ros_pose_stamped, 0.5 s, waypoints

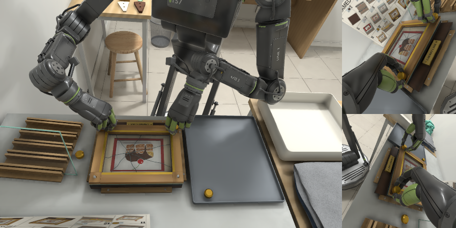R 469 -124 860, -1 0 -100, -28 96 0, 17, tips 15 31 124, 24 64 125, 6 63 125, -9 41 57, -21 41 52. L 367 85 860, 0 -1 -100, -99 12 0, 17, tips 15 -30 124, 24 -63 125, 6 -62 125, -10 -40 57, -22 -41 52. Base. Camera 828 209 1452, -64 -20 -75, -39 92 9
right_pose: {position: {x: 0.4689, y: -0.1241, z: 0.8605}, orientation: {x: 0.139, y: -0.990, z: -0.001, w: 0.006}}
right_gripper: {position: 0.0173}
right_thumb: {thumb_x: 0.0152, thumb_y: 0.0309, thumb_z: 0.1243}
right_index: {index_x: 0.0239, index_y: 0.0639, index_z: 0.1252}
right_middle: {middle_x: 0.0064, middle_y: 0.0626, middle_z: 0.1253}
right_ring: {ring_x: -0.0094, ring_y: 0.0410, ring_z: 0.0570}
right_little: {little_x: -0.0213, little_y: 0.0406, little_z: 0.0521}
left_pose: {position: {x: 0.3668, y: 0.0849, z: 0.8599}, orientation: {x: 0.663, y: -0.749, z: 0.003, w: 0.004}}
left_gripper: {position: 0.0175}
left_thumb: {thumb_x: 0.0145, thumb_y: -0.0301, thumb_z: 0.1240}
left_index: {index_x: 0.0237, index_y: -0.0632, index_z: 0.1253}
left_middle: {middle_x: 0.0056, middle_y: -0.0619, middle_z: 0.1251}
left_ring: {ring_x: -0.0100, ring_y: -0.0403, ring_z: 0.0574}
left_little: {little_x: -0.0217, little_y: -0.0409, little_z: 0.0521}
base: {forward: 0.0000, left: 0.0000, turn_left: 0.000}

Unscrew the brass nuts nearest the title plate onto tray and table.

right_pose: {position: {x: 0.4676, y: -0.1242, z: 0.8591}, orientation: {x: -0.223, y: -0.975, z: 0.005, w: 0.006}}
right_gripper: {position: 0.0319}
right_thumb: {thumb_x: 0.0151, thumb_y: 0.0234, thumb_z: 0.1244}
right_index: {index_x: 0.0239, index_y: 0.0704, index_z: 0.1250}
right_middle: {middle_x: 0.0064, middle_y: 0.0700, middle_z: 0.1253}
right_ring: {ring_x: -0.0093, ring_y: 0.0404, ring_z: 0.0603}
right_little: {little_x: -0.0215, little_y: 0.0397, little_z: 0.0559}
left_pose: {position: {x: 0.3669, y: 0.0844, z: 0.8590}, orientation: {x: 0.353, y: -0.936, z: 0.002, w: 0.003}}
left_gripper: {position: 0.0314}
left_thumb: {thumb_x: 0.0145, thumb_y: -0.0237, thumb_z: 0.1243}
left_index: {index_x: 0.0239, index_y: -0.0691, index_z: 0.1255}
left_middle: {middle_x: 0.0056, middle_y: -0.0703, middle_z: 0.1253}
left_ring: {ring_x: -0.0099, ring_y: -0.0392, ring_z: 0.0608}
left_little: {little_x: -0.0209, little_y: -0.0396, little_z: 0.0560}
base: {forward: 0.0001, left: -0.0001, turn_left: 0.000}
